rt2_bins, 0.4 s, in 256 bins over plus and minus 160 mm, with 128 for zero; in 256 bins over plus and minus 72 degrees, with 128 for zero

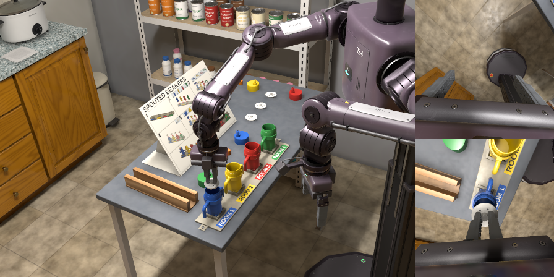R 574 -14 158, 0 0 -100, -95 31 0, 12. L 342 311 299, 0 0 -100, 0 -100 0, 110. Base. Camera 656 1202 1183, -6 -81 -58, -99 12 -8

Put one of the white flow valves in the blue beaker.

0 127 126 112 128 128 128 240 128 129 128 128 128 128 0 128 128 128
